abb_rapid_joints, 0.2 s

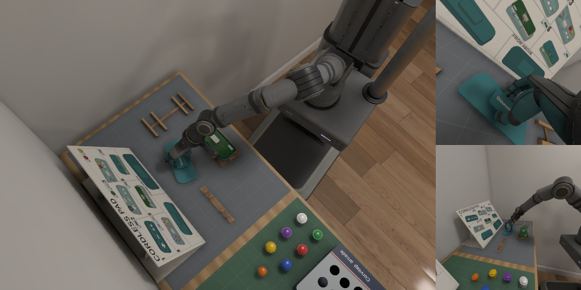R joints -1 47 -35 92 65 19 -45, 561 -237 20, 0 0 -100, 87 -49 0, 33, tips 13 16 104, 20 61 105, 5 61 105. Torso joints 519. Base. Camera 861 117 1275, -31 -21 -93, -61 79 3
MoveAbsJ [-0.6,46.9,-35.4,91.7,65.2,19.1,-45.2], vmax, fine, tool0;
g_MoveTo 32.8;
Set_thumb [12.6,15.7,104.2];
Set_index [20.0,61.0,105.2];
Set_middle [5.5,61.3,105.2];
Set_torso [519.1];
Set_base [0.0,0.0,0.0];

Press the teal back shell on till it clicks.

MoveAbsJ [-0.7,46.8,-35.5,91.7,65.1,19.2,-45.1], vmax, fine, tool0;
g_MoveTo 16.0;
Set_thumb [14.1,34.7,99.7];
Set_index [19.1,53.1,103.2];
Set_middle [4.9,53.3,102.3];
Set_base [-0.2,0.1,0.0];
